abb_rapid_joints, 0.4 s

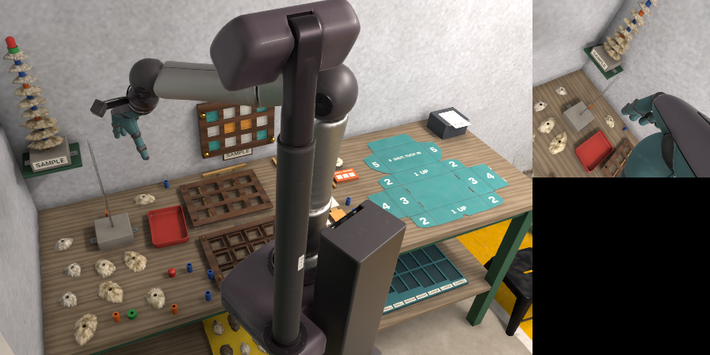R joints -17 -5 10 103 -20 51 36, 450 168 502, 0 0 -100, 100 0 0, 96, tips 15 -12 123, 21 106 124, 4 106 125, -13 107 122, -28 104 102. Torso joints 810. Base. Camera -425 540 1152, 57 -52 -64, -67 -74 1
MoveAbsJ [-17.3,-5.4,10.5,102.6,-20.0,51.0,36.3], vmax, fine, tool0;
g_MoveTo 96.0;
Set_thumb [14.9,-12.0,123.1];
Set_index [21.1,105.6,124.2];
Set_middle [3.9,106.3,125.3];
Set_ring [-12.6,106.7,121.6];
Set_little [-28.2,104.3,102.2];
Set_torso [810.3];
Set_base [0.0,0.0,0.0];

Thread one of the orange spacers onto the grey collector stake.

MoveAbsJ [-17.3,-5.3,10.5,102.4,-20.1,51.1,36.3], vmax, fine, tool0;
g_MoveTo 85.5;
Set_index [17.1,105.6,124.3];
Set_middle [3.9,62.0,110.3];
Set_ring [-12.6,64.7,115.6];
Set_little [-26.2,80.3,109.2];
